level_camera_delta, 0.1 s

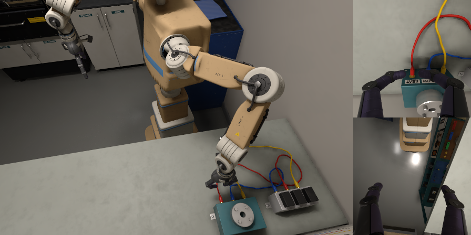R -457 610 717, 0 100 0, 32 0 -95, 126, tips 0 -74 146, 0 74 147. L 162 840 209, 3 99 -12, 98 -1 18, 23, tips 0 20 130, 0 -20 131. Base. Camera 941, -2 83 56, 100 3 0

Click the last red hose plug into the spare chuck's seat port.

R500500501 L495471527500500500549t500524514i500468516 B500500500
